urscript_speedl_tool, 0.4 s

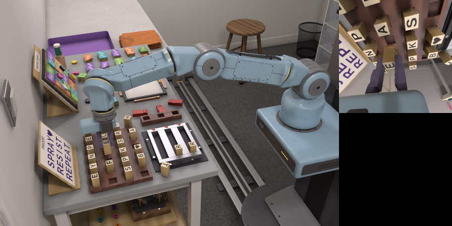R -209 719 858, 3 99 -13, 96 0 27, 20. Base. Camera 794, -2 58 81, 100 3 0

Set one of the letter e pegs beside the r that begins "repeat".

speedl(in_tool([-0.012, 0.111, -0.042, 0.00, 0.00, 0.00]), a=5)
rq_move(253)
set_base([0.000, 0.000, 0.000])
